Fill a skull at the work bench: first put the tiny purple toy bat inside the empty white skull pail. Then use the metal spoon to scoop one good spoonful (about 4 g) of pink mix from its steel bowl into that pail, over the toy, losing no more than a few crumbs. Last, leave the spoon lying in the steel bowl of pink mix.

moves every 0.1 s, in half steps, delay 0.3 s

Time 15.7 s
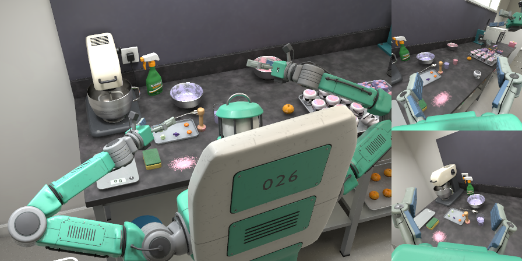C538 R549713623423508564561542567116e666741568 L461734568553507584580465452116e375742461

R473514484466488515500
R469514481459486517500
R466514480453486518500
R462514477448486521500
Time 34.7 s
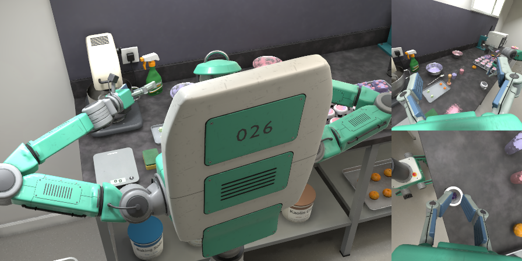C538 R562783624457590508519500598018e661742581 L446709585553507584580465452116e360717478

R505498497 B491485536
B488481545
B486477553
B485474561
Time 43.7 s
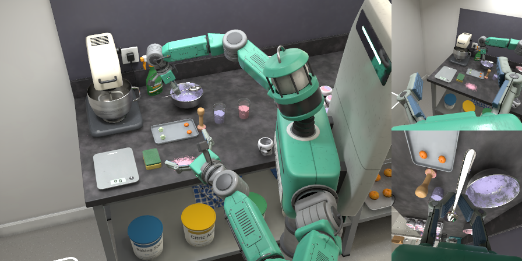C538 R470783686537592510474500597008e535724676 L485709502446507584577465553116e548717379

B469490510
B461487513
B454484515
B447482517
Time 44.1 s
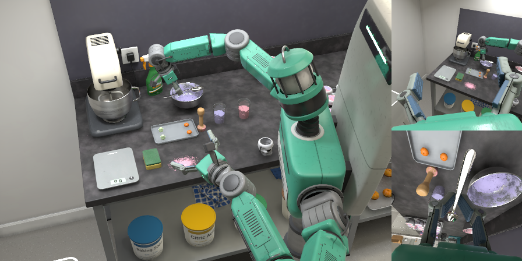C538 R473783685537592511473500596008e538724677 L491709501445507583576464554116e554717380

B441480519
B437479521
B434477522
B431477523
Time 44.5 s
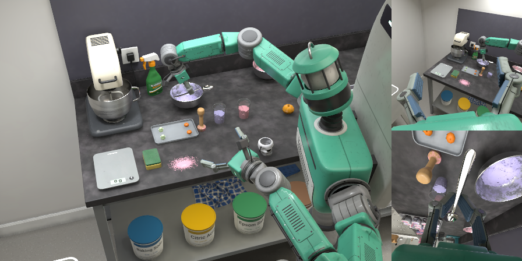C538 R485783685537592512469500595008e550724680 L510709503441507581574464557116e579717384

B430476523
B430476523
B433477522
B435478522
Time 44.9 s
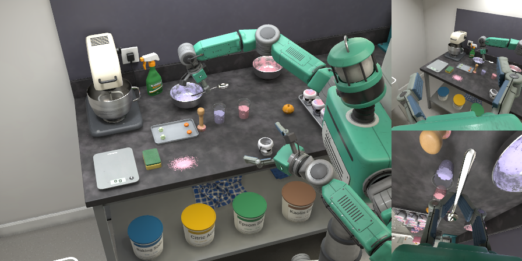C538 R503783686536592514464500593008e568724685 L539709506436507577570464561116e615717391

B439479520
B445481518
B451484516
B458486514
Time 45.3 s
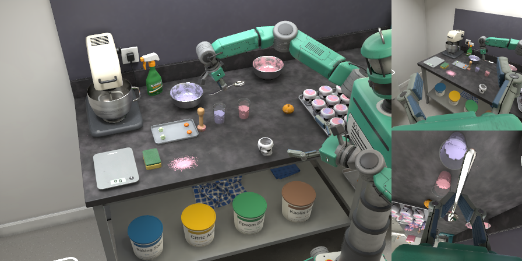C538 R524783689534592516457500590008e587724692 L573709512431507572566465566116e653717402

B466489512
B474492509
B483495506
hold
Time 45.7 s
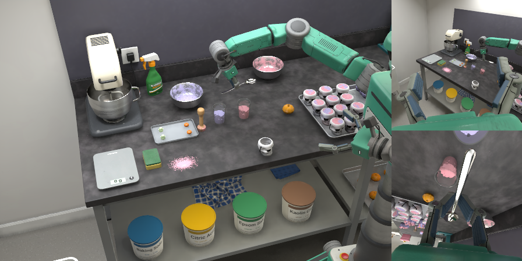C538 R537783692534592518453500588008e600724697 L594709518428507569563465569116e680717411

hold
hold
hold
hold
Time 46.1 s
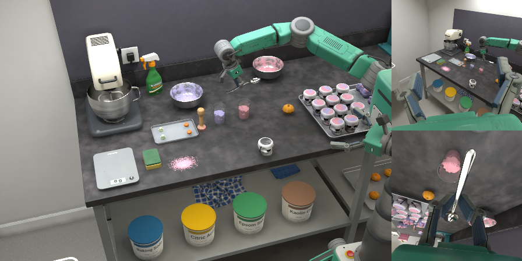C538 R541783693533593518452500588008e605724699 L600709519427507568562465570116e690717414

hold
hold
hold
hold
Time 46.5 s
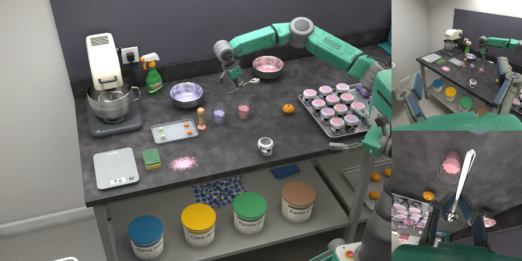C538 R540783692533592519452500588008e605724699 L600709518427507568562465570116e690717414

hold
R515494524496498507500
R527490553493496515500
R539488581487494520500
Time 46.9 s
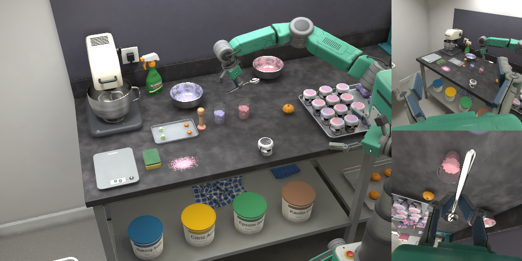C538 R540784693533592518452500588008e605724699 L600709519427507568562465570116e690717414

R545488594487494522500
R546490598487494524500
R544490598487494524500
R544488596485492523500
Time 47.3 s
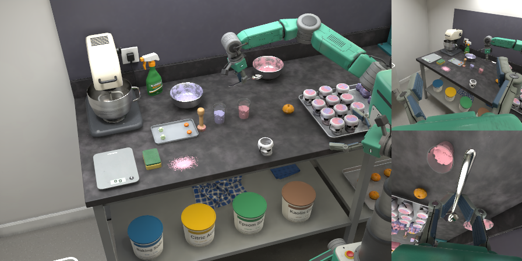C538 R545782704523596514449500586008e615725709 L600709518427507568562465570116e690717414

R544488596485492523500
R544488596485492523500
R545490594487494522500
R545492594485494521500
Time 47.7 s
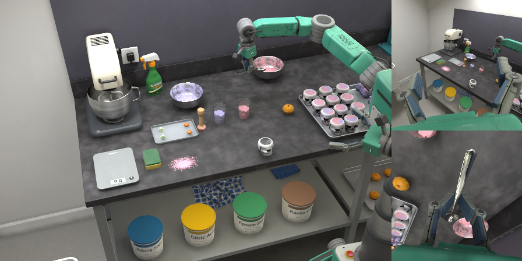C538 R554781725506600503444501583008e633733724 L600709519427507568562465570116e690717414

R545492594485492521500
R546496596485492523500
R545498592485494521500
R536506576488496518500
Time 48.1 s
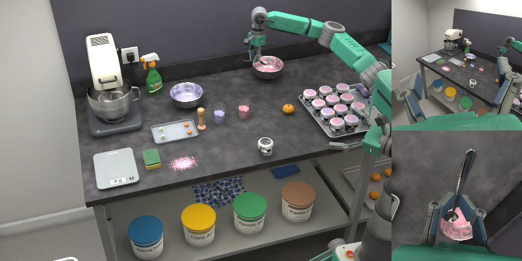C538 R562780745489599491440501580008e648744730 L600709519427507568562465570116e690717414

R527510553491496512500
R514506528
hold
R501494496502500500500
